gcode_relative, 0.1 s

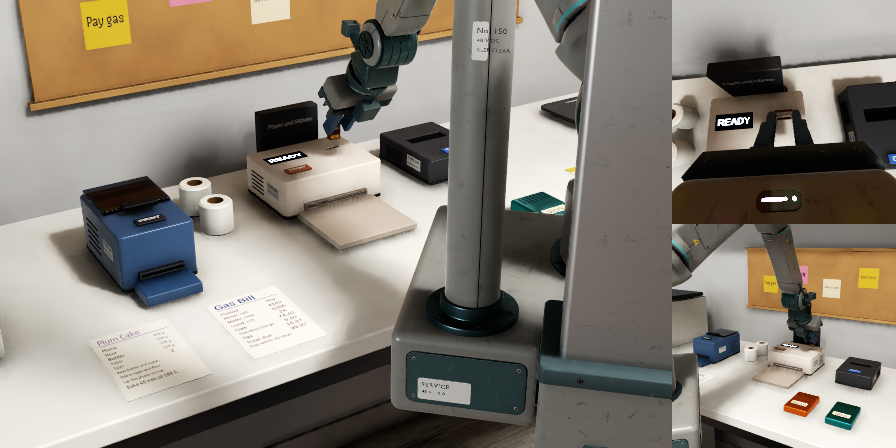R 572 454 874, 45 46 -76, 70 -71 -1, 23. Camera -867 89 1414, 87 23 -44, 24 -97 -1

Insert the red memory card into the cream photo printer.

G91 G1 X-2.2 Y1.8 Z-2.6 A-0.7 B-0.2 C0.0 S0.0
